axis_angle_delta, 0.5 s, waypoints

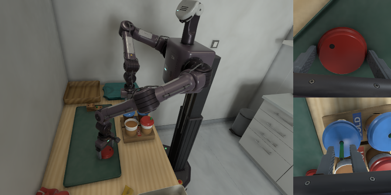R 366 -45 194, 0 0 -100, -100 8 0, 27. L 535 172 19, 0 0 -100, 70 71 0, 93. Base. Camera 515 817 838, -25 -80 -55, -97 24 9

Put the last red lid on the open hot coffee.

right position: 1.1 -1.0 3.9; rotation: -0.01 0.02 -1.00 4.0
left position: -0.5 -0.2 5.4; gripper: 9.0
base: 0.0 0.0 0.0
